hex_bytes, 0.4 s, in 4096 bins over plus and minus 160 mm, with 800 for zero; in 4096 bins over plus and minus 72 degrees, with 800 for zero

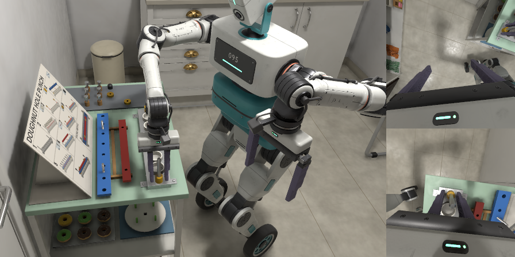R -60 934 868, 3 98 -17, -98 0 -19, 38. L 227 672 637, 0 100 0, -61 0 79, 128. Base. Camera 972, 4 64 77, 100 -6 0

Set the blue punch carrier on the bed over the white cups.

815800789800800800B4C800800800800800800000800800800
